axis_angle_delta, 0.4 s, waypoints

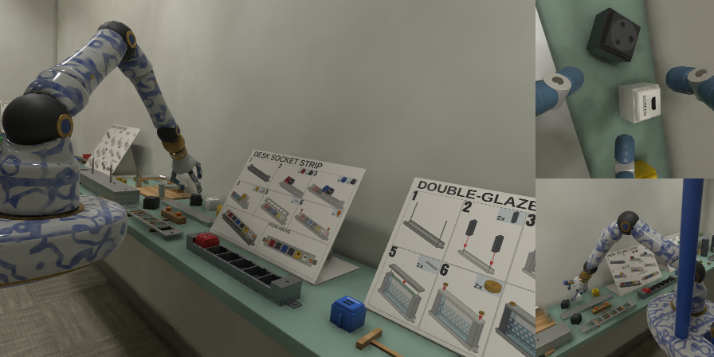R 533 443 100, 52 37 -77, 82 -48 32, 70, tips 0 -43 147, 37 22 147, -38 22 147. Base. Camera 92 -790 338, 53 84 -15, 85 -52 10

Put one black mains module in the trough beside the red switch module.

position: 2.8 4.2 -0.2; rotation: 0.05 -0.01 1.00 26.8; gripper: 7.0; thumb: 0.0 0.1 0.0; index: 0.0 0.0 0.0; middle: 0.0 0.0 0.0
base: 0.0 0.0 0.0
